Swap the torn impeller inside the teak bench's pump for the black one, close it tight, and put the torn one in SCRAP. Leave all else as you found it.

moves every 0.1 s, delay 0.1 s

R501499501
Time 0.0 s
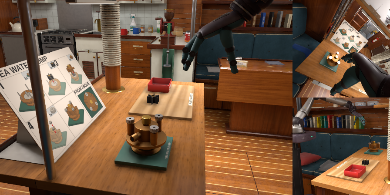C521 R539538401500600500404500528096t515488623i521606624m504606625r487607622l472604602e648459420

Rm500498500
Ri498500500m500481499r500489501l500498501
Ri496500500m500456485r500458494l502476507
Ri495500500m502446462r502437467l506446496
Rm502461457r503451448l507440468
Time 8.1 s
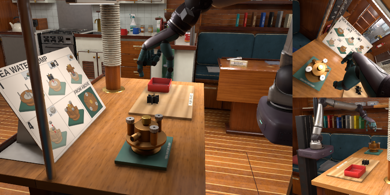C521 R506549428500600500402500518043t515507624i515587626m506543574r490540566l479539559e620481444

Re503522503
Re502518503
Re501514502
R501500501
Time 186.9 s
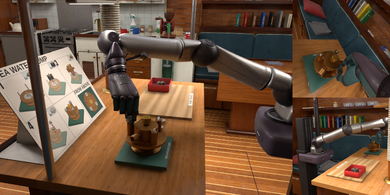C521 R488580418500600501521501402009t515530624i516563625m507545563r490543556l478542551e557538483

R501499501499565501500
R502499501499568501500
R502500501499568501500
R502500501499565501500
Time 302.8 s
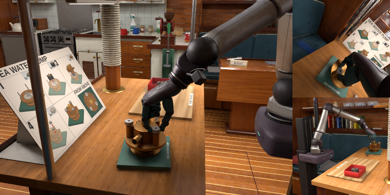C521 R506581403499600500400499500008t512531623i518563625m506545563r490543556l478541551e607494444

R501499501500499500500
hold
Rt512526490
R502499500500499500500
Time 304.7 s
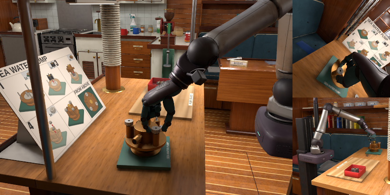C521 R507581403499600500400499499017t514525624i518569625m506545563r490543556l478541551e607494444

Ri498501500m500500506r500499504l500499504
Rm500500506r501497504l500500502
Rm500499505r500498504l501500502
R501499501m500500502r500499503
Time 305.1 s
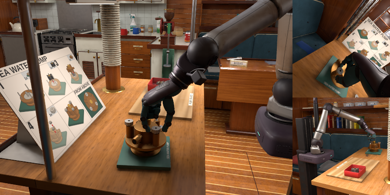C521 R507581403500600500400500499018t514524625i516570625m507544572r490539563l478540556e607494444

Rm500500502r500500502l500500502
Rr500501501l500500502
Rr500501501
Rr500501501
Rl501500501
Rr500500501
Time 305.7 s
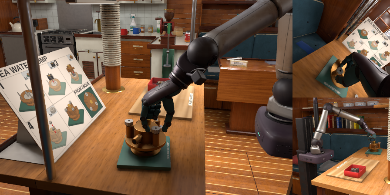C521 R507581403499600500400499499018t515524625i516570625m507544574r490540566l479539560e607494444

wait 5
Rt500507500i499495500
Rt500512500i500489500
Rt500506500i500492500
Rt501507498i501493498m500500499r500500499l500500499
Rt503517494i503484494m500500497r500500497l500500497
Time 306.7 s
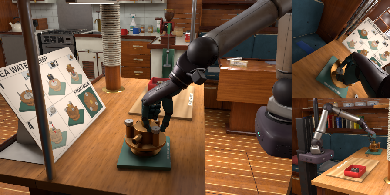C521 R507581403499600500400499499010t514529625i515565626m507544574r490540566l479539559e607494444

Rt503526490i504476490
R502499501t503525490m500500497r500500497l501500497
Rt504526490i504475490m500500497r500500497
Rm500500497r500500497l500500498
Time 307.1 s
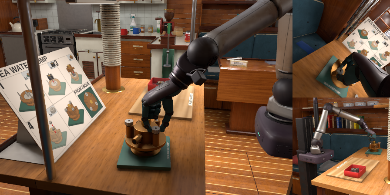C521 R507581403499600500400499499008t514531624i515564625m507544570r490540562l479540555e607494444

Rm500500497r500500497l500500498
hold
Rm500500497r500501497l500501498
R501499502500501500500t505526490i505474490m500500497l500501498
R501499502500508500500t505527489i505473489m500500497l500501498
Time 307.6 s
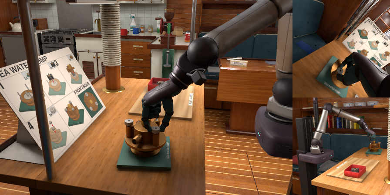C521 R507581403499600500400499499008t514531624i515564625m507544566r491540558l479540553e607494444

R501499501500516500500t504528489i502473488m500501497r499501499
R501499499500522500500i499473488l500501499
R501499501500524500500t506528489r500501499
R502499502500525500500t509528489r500501499
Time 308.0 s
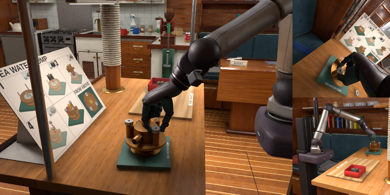C521 R507581402499600499401500517008t510532624i517564625m507545563r490541557l478541551e607495439

R502498504500524500500
R502499501500498500500t513528489i505474489r500501499
hold
hold
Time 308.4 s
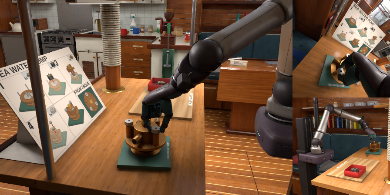C521 R506581402499600499405500530008t510531624i515563625m507545563r490542556l478542551e607496437

hold
hold
Rt510525491i504478492
Rt504511497i501490497
Rt500499500i499501500
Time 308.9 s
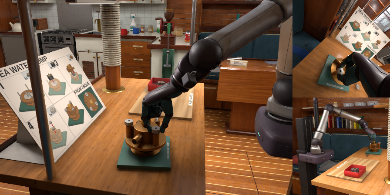C521 R507581402499600499403500525008t512531624i516564625m507545563r490543556l478542551e607496438

R501499501t500497500i499502500
Rt501495500i500504500
Rt502492500i500506500m500499504r500500503l500499503
Rt502494500i500506500m500499506r500499504
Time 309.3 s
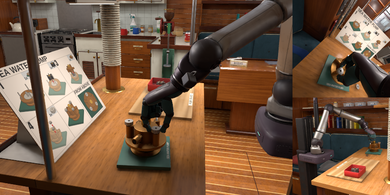C521 R507581402500600499403500525015t512527624i515568625m507545563r490543556l478542551e607496438

Rt502497500i500501500m500500506r500498507l501498506
R501498500t502500500m499500506
R501489501m499500505r500500503l500500503
R502478502m500499504r500500502l500500502
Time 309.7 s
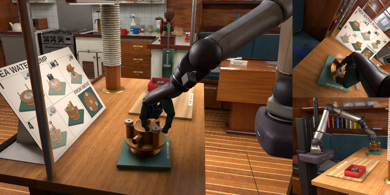C521 R507581402500600499403500525020t514523624i515571626m506544571r490541563l479539557e607496438

R502470508500495501500m500500502r500500502
R503471517500487500500i500501500
R505477532500478500500m500500501r500500502l500500501
R507484546500472500500t501499500
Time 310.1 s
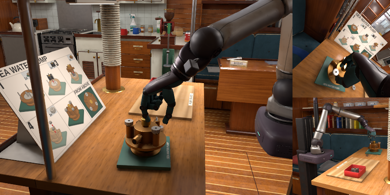C521 R507572405499600499401500517020t515523624i515571626m506543574r490541565l479539559e611492445

R508491554500469500500
R508496555500469500500t500499500
R507500554500469500500
R507505553501470500500
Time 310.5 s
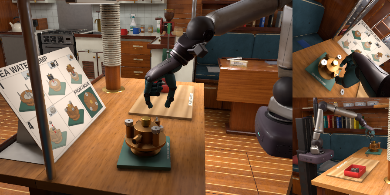C521 R510569425500600499403500477021t515522624i515572626m506543574r490541566l478539559e617489458

R506509552501470501500t500499500i500501500
R506517549500469501500
R506526545500468501500
R505537537500469500500
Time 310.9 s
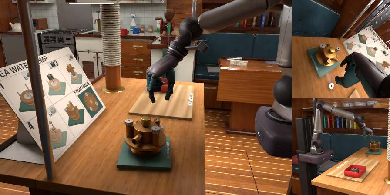C521 R512573440500600500414500448022t515521624i515573626m506543574r490541566l478539559e615490465

R504544528500472500500t500499500i500501500
R503546518500481500500
R502542511
R502534504
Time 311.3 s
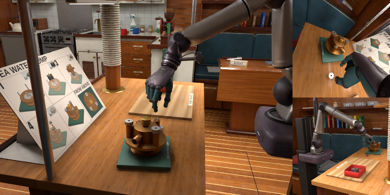C521 R513588449500600500433500426023t515521624i515574626m506543574r490541566l478539559e604493471

R502526502
R502515500
hold
R501501500
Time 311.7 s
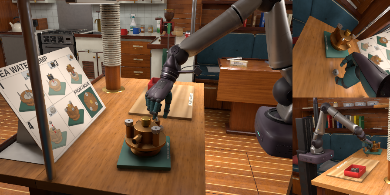C521 R513597450500600500434500425023t515520624i515574626m506543574r490541566l478539559e601494472

hold
hold
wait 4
R501508501t500503500i500496499r500500499
R500517501t500508499i500492498m500500497r500500497l501500498
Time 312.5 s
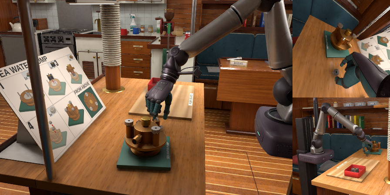C521 R513597450500600500434500425023t515520624i515573626m506543574r490541566l478539559e600494472

R500522501t500502500i500498500m500501500r500499500l501500500
R500520501t500504500i500496500m500500499r500500499l500500499
R501512501t500500501i500501500m500500502r500500501l500500501
Rt500498500i500501500
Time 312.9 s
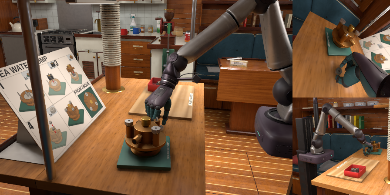C521 R513604450500600500434500425015t515526624i515568625m506543573r490540565l479539559e596496474

R501501500t500497500
Rt500506500i500497501
Rt500512500i500490500
Ri500489500
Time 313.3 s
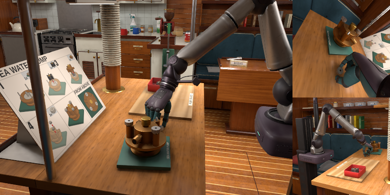C521 R513605450500600500434500425013t515527624i516568626m506543574r490540566l479539559e596497474

Rt500501499i500498499
Rt501505498i501495498m500500498r500500499l500500499
Rt501510496i501491496m500500497r500500497l500500497
Ri501491497m500500497
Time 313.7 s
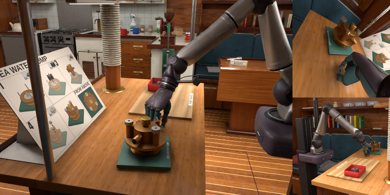C521 R513605450500600500434500425009t515530624i515565625m507543573r490540565l479539559e596497474

Rt501511497i502490497m500500497r500500497l501501497
Rm500500497r500500497
Rm500500497l501501498
Rm500500497r500500497l500500498
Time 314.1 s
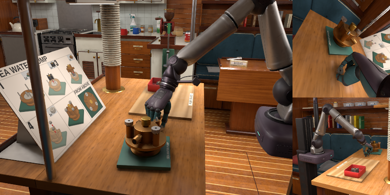C521 R513605450500600500434500425008t515531624i516565625m507544569r491540561l479540555e596497474

hold
R501496500m500500497r499501497l500500498
R501483500
R501468500499498500500m500500497l500501498e515492491
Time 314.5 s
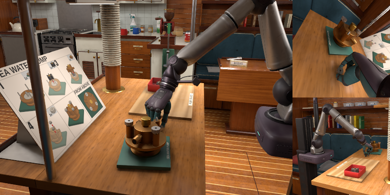C521 R513604450500600500434500425008t515531624i516565625m507544566r490541558l479540553e597496474

R501454498499486500500
R500448497500472500500m500501498r500501499l500501499
R500447493500461500500
R499448490500457500500
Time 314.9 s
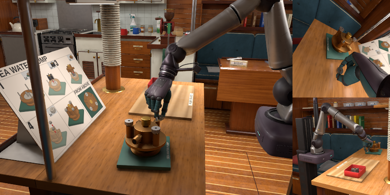C521 R513589449500600500450500414009t515531624i516565625m507544563r490542557l478542551e600495473

R499450482500456500500r500502499
R498455474500455500500
R496466464500455499500
R495478457500455499500
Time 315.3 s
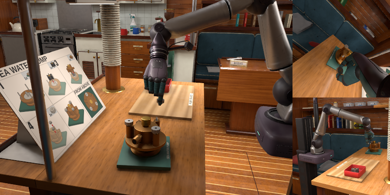C521 R512573442499600500500500400009t515531624i516565625m507545563r490543556l478542551e591499474

R494490454500458499500
R495498456500462500500
R497506466500471500500
R499510477500479500500
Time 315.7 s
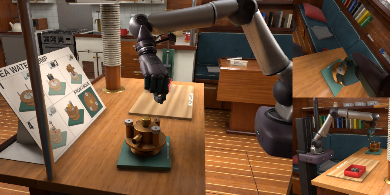C521 R509570427500600500547500412009t515531624i516565625m507545563r490543556l478542551e576509469

R500508489
R500504496499495500500
R501500500
hold
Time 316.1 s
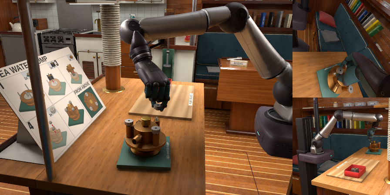C521 R508572422500600500559500419009t515531624i516565625m507545563r490543556l478542551e573512467

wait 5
R501500501
R500503501
R500505501
R500506501
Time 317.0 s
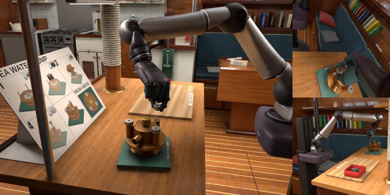C521 R508573422500600499559500419009t515531624i516565625m507545563r490543556l478542551e573512467

R500506501
R500506501
R500506501
R501506500
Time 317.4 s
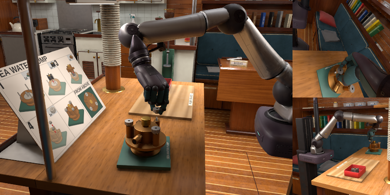C521 R508576422500600499559500419009t515531624i516565625m507545563r490543556l478542551e572513467

R501506500
R502506500
R502506501e499501496
R502506501
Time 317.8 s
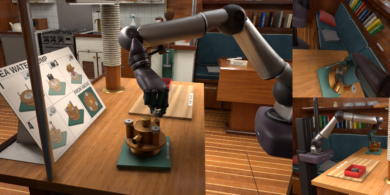C521 R508578422500600499559500419009t515531624i516565625m507545563r490543556l478542551e572513467

R501506501
R501506501
R501505501
hold
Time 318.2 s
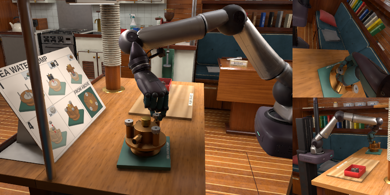C521 R508581422500600499559500419009t515531624i516565625m507545563r490543556l478542551e572513466

Rt502510497
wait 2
R501499501500524500500t502512497i501488497
R502499501500548500500t502514496i501486496
R502499502500567500500
